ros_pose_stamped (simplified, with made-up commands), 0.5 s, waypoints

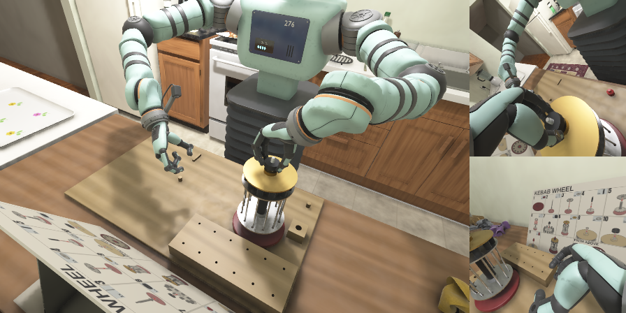R 555 -4 150, -26 74 -62, 96 24 -11, 26, tips 13 13 91, 14 66 92, 5 37 62. L 526 185 220, 0 -1 -100, 28 96 -1, 23, tips 13 -21 104, 18 -58 106, 3 -55 105. Base. Camera 914 286 541, -71 -34 -62, -48 87 7
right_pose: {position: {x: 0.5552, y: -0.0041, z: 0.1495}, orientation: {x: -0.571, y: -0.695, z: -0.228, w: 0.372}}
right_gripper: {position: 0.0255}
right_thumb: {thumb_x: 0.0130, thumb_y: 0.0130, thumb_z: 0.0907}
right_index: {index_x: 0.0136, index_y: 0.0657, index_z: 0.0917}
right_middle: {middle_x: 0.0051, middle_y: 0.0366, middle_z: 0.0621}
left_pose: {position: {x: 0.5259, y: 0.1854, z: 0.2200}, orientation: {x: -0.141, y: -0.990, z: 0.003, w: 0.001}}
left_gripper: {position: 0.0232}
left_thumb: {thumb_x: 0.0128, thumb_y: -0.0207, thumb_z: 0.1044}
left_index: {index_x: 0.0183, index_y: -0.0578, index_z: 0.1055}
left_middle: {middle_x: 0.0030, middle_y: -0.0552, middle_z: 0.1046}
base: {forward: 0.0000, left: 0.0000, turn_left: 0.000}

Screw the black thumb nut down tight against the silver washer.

right_pose: {position: {x: 0.5546, y: -0.0037, z: 0.1499}, orientation: {x: -0.571, y: -0.695, z: -0.228, w: 0.372}}
right_gripper: {position: 0.0253}
right_thumb: {thumb_x: 0.0132, thumb_y: 0.0125, thumb_z: 0.0907}
right_index: {index_x: 0.0136, index_y: 0.0656, index_z: 0.0917}
right_middle: {middle_x: 0.0051, middle_y: 0.0367, middle_z: 0.0616}
left_pose: {position: {x: 0.5254, y: 0.1862, z: 0.2204}, orientation: {x: -0.176, y: -0.984, z: -0.002, w: -0.001}}
left_gripper: {position: 0.0255}
left_thumb: {thumb_x: 0.0126, thumb_y: -0.0196, thumb_z: 0.1044}
left_index: {index_x: 0.0181, index_y: -0.0588, index_z: 0.1055}
left_middle: {middle_x: 0.0031, middle_y: -0.0563, middle_z: 0.1047}
base: {forward: 0.0000, left: -0.0001, turn_left: 0.000}
